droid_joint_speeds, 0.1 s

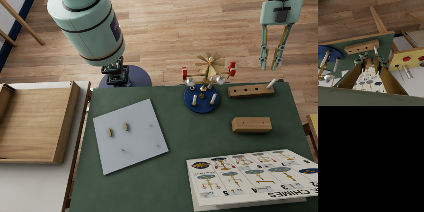R joints 7 56 95 -65 43 -25, 863 -311 938, 3 -62 -78, 96 -22 20, 24. Torso joints 239. Camera 466 -801 1602, -10 41 -91, 99 3 -10

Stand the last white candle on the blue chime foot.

[-0.02, 0.06, -0.14, 0.02, 0.07, -0.77, 0.86, 0.000]
